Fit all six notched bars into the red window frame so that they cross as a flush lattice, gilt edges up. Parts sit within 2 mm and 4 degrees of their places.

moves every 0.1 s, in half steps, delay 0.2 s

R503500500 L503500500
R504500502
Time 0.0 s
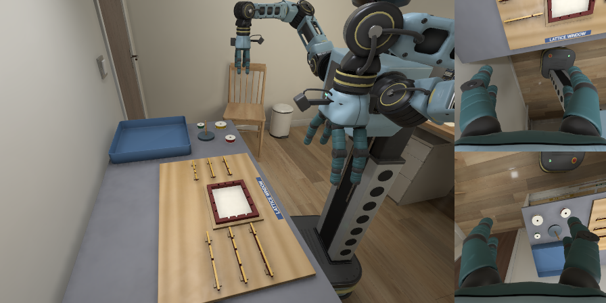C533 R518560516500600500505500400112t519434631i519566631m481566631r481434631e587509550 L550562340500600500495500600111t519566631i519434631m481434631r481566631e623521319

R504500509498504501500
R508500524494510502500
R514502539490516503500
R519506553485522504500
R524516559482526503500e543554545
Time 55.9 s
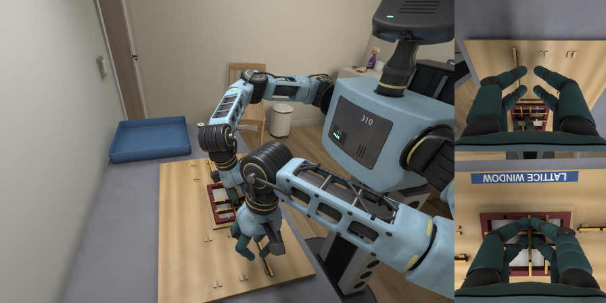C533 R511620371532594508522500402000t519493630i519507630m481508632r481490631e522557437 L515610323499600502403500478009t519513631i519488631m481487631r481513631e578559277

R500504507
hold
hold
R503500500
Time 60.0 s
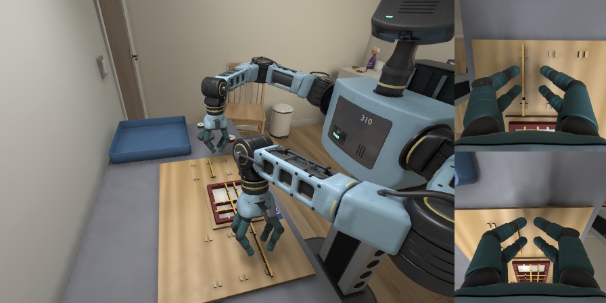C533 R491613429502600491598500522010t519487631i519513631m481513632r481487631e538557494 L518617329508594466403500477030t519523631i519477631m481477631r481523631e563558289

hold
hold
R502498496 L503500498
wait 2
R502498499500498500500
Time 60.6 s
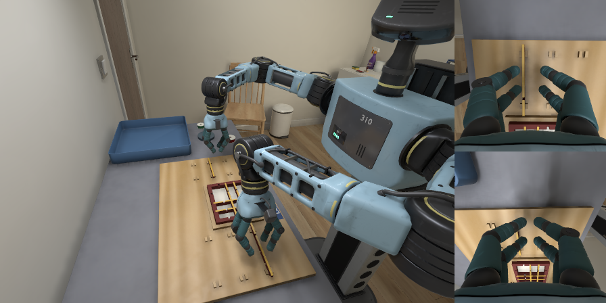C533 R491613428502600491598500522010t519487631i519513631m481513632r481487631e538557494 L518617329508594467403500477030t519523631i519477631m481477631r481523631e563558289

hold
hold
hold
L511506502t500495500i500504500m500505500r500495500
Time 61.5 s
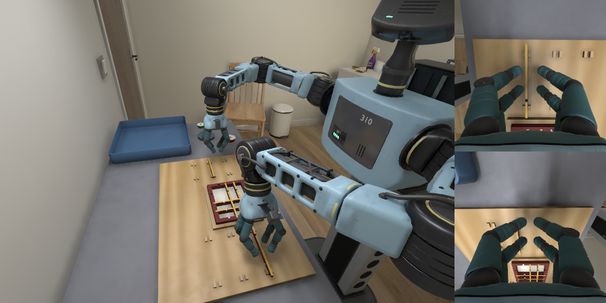C533 R491613428502600491597500523010t519487631i519513631m481513632r481487631e538557493 L520619329508594466403500477022t519518631i519480631m481482631r481519631e564559289

Lt500495500i500504500m500505500r500495500
L503506500t500495500i500504500m500505500r500495500
Lt500495500i500504500m500505500r500495500
Lt500495500i500504500m500505500r500495500
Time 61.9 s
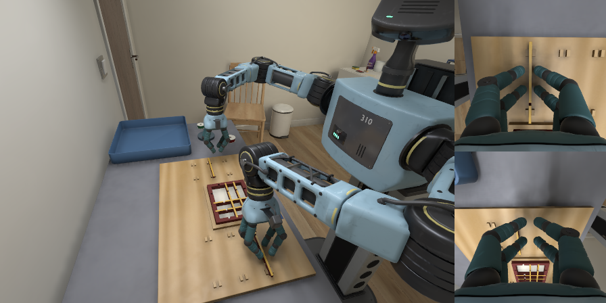C533 R491613428502600491597500523010t519487631i519513631m481513632r481487631e538557493 L522622330508594466403500477010t519511631i519485631m481488631r481512631e564560288

Lt500495500i500504500m500505500r500495500
Li500504501m500500499r500500499
L502498499i500504501r500500499
L502494499i500505500m500500499
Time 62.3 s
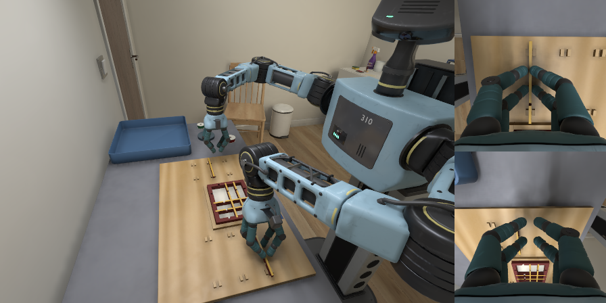C533 R491613428502600491597500523010t519487631i519513631m481513632r481487631e538557493 L522622330508594467403500477000t519506631i519489631m481491632r481509632e564560288

L502488499t500497499i500503498m500503499r500497499e502488499
L503480500t500495498i500505497m500506498r500494498
L499472506
L494464515t500496498
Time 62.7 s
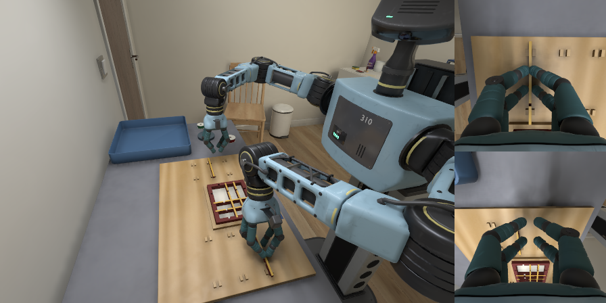C533 R491613428502600491597500523010t519487631i519513631m481513632r481487631e538557493 L522621330508594467403500477000t519505632i519491631m481491631r481509631e564559288

L479460538
L464462562e460472560
L450472587e447468586
L441482601e441476606
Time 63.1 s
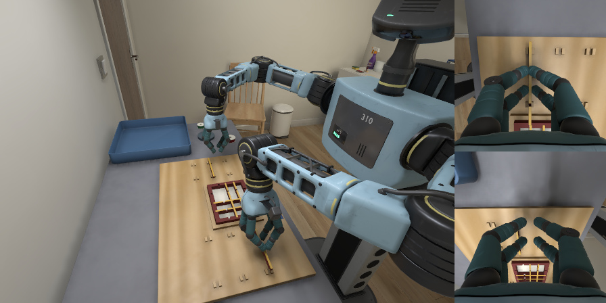C533 R491613428502600491597500523010t519487631i519513631m481513632r481487631e538557493 L519615333508594467403500477000t519504631i519491631m481491631r481509631e561556293

L434490613t500497498i500505498
L434496616
L436504612t500498499
L442512603i500504498
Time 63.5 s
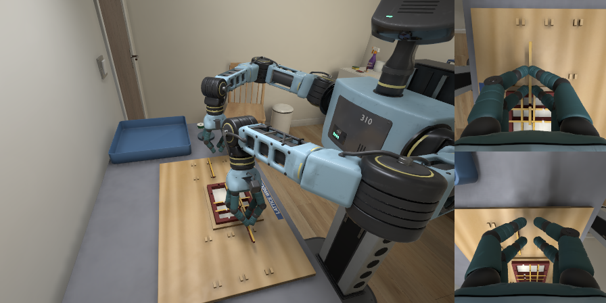C533 R491613428502600491597500523010t519487631i519513631m481513632r481487631e538557493 L509613350509594466403501477000t519504631i519491631m481491631r481509631e551553311

L455516581
L469518555
L484516529
L494512512
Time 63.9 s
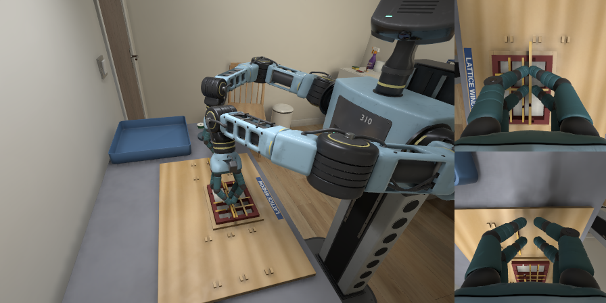C533 R491613429502600491597500523010t519487631i519513631m481513632r481487631e538557493 L500614366509594466403501477000t519504631i519491631m481491631r481509631e547557329

L500508503
L503506500
hold
hold
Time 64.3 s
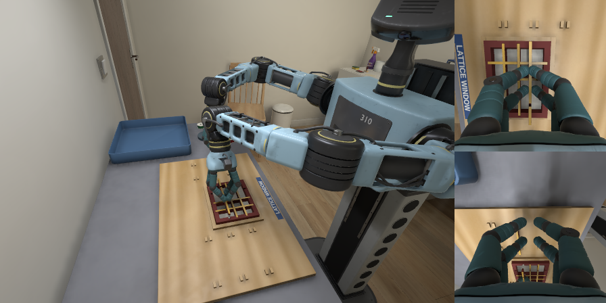C533 R491613428502600491597500523010t519487631i519513631m481513632r481487631e538557493 L499616368508594466403500477000t519504631i519491631m481491631r481509631e547558331

hold
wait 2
L504502499
L506506498
L508508497i500503498
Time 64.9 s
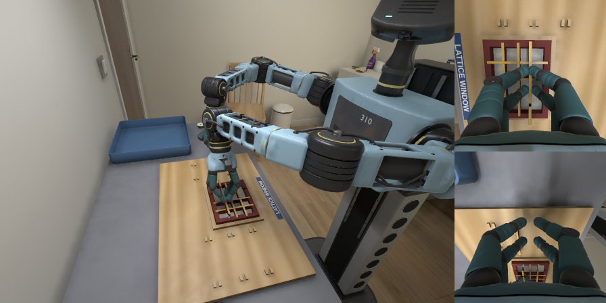C533 R491613428502600491597500523010t519487631i519513631m481513632r481487631e538557493 L499617368508594466403500477000t519504631i519491631m481491631r481509631e547558331

L506506498
L505504496
Lt500498499
hold
